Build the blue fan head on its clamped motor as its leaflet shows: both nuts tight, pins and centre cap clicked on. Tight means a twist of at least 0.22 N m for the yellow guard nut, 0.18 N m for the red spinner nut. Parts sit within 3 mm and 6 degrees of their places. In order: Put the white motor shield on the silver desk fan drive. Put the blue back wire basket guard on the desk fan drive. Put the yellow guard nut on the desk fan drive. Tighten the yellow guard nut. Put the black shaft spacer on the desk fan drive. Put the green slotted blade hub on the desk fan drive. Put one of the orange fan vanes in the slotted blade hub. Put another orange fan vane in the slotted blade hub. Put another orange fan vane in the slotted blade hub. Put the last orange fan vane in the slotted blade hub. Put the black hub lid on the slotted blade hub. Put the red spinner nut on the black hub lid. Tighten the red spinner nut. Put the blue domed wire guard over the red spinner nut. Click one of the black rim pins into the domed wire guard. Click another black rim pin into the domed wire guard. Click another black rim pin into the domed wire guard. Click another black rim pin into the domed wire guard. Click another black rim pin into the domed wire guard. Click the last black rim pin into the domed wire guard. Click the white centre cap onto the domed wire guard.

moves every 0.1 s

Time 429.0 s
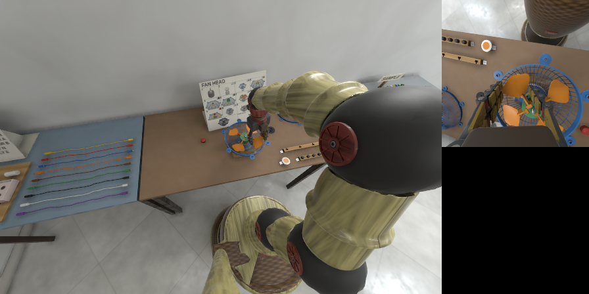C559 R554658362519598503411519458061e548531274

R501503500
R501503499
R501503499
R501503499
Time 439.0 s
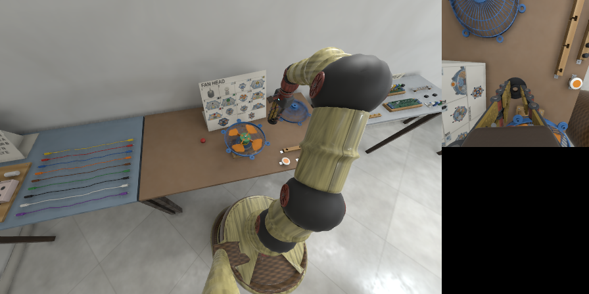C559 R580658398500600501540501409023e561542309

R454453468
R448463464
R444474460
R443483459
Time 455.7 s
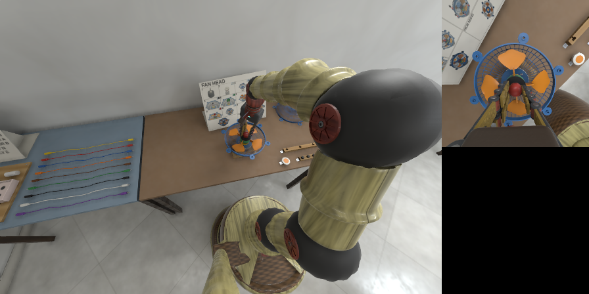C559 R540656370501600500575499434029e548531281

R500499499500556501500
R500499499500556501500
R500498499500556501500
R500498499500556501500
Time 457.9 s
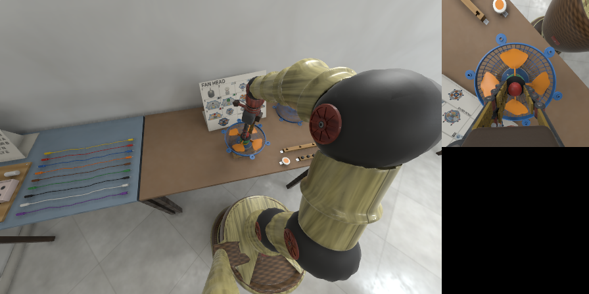C559 R539656370500600500456500410040e548531281

R501498499500444500500
R501499499500444500500
R501499499500444500500
R501499500500444500500
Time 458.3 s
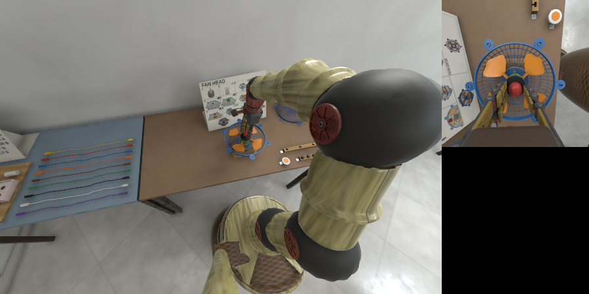C559 R539656370500600500532500405040e548531281

R501498500500444500500
R501498499500445500500
R501498499500445500500
R501499499500444500500
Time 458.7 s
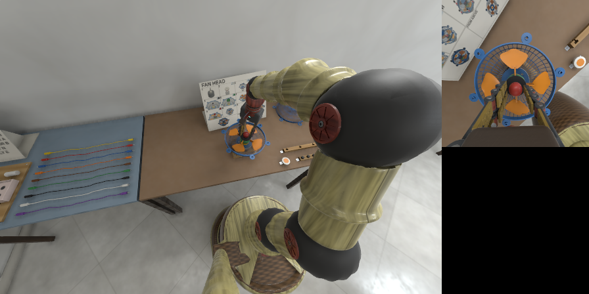C559 R539656370500600500589500454040e548531281

R501499499500444500500
R501499499500444500500
R501498499501444500500
R501498499501444500500
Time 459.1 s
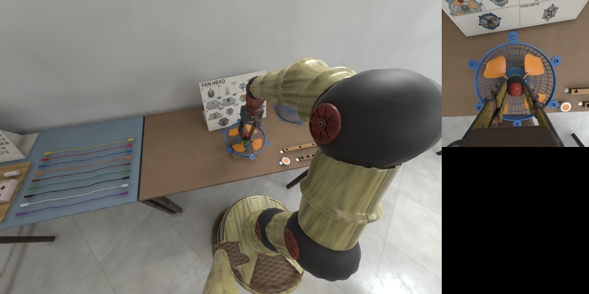C559 R539656370500600500595500530040e548531281

R501499499500445500500
R501499499500445500500
R501499500500444500500
R501498499500444500500
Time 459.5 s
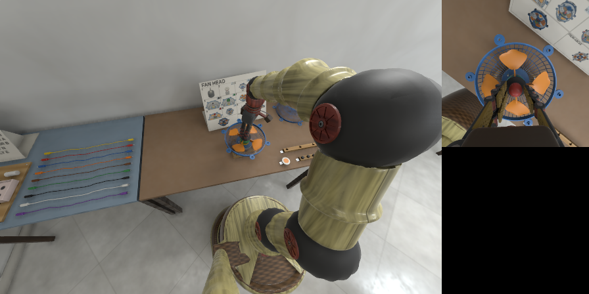C559 R539656370500600500548500588040e548531281

R501498499500444500500
R501498499501444500500
R501499499501444500500
R501499499501444500500
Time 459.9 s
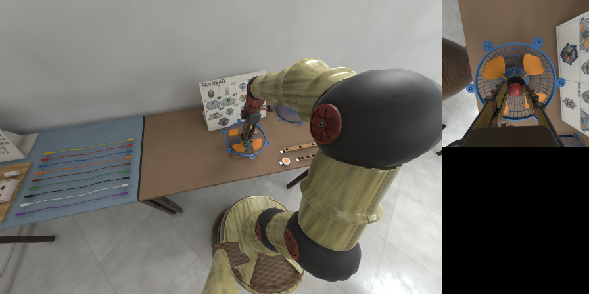C559 R539656370500600500472500596040e548531281

R501499499500445500500
R501498499500445500500
R501498499500456500500
R500498499500476500500
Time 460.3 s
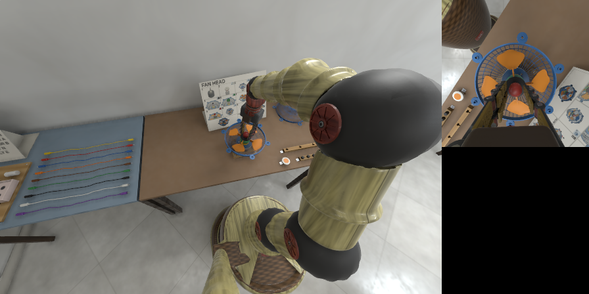C559 R539656370500600500419500558040e548531281

hold
hold
R501499499501500500460
hold
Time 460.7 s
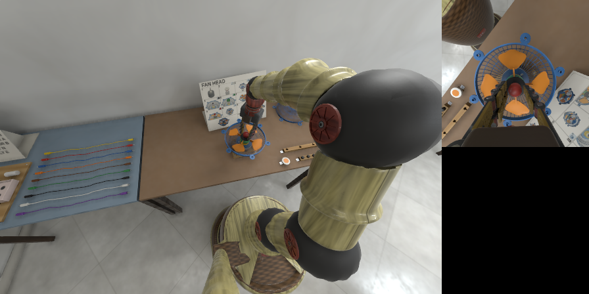C559 R539656370500600500417500556040e548531281

hold
hold
hold
hold
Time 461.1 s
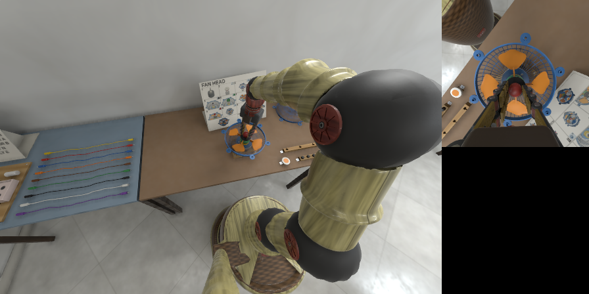C559 R539656370500600500417500556030e548531281

hold
hold
hold
hold
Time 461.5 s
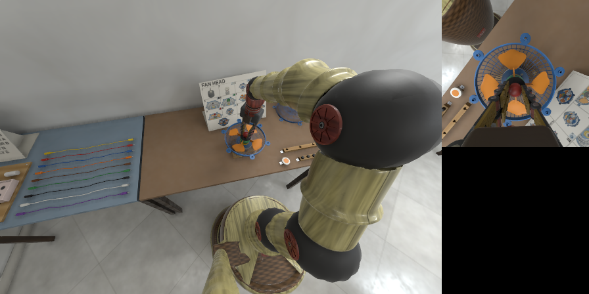C559 R539656370500600500417500556029e548531281

R501498499500512500500
R501499499499532500500
R501499499499549500500
R501499499500555500500
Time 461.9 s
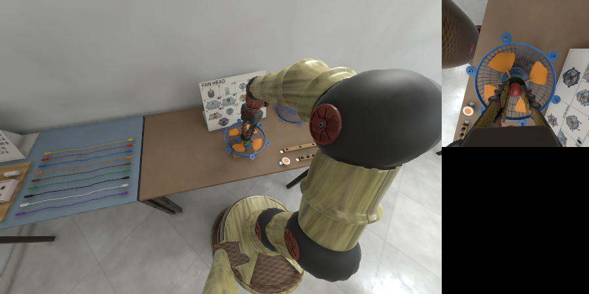C559 R539656370500600500452500588029e548531281

R501499499500556500500
R502499499500556501500
R501499499499556501500
R501498498499556501500
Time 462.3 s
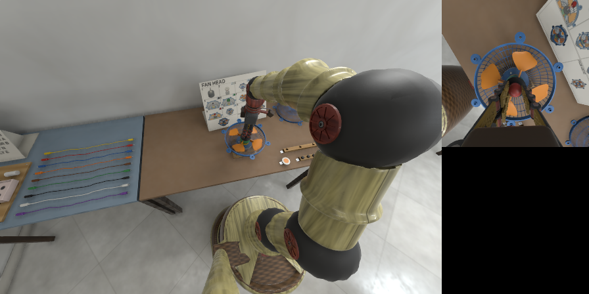C559 R539656370500600500527500596029e548531281

R501498498499556500500
R501499498499556501500
R501499498499556501500
R501499498499556501500
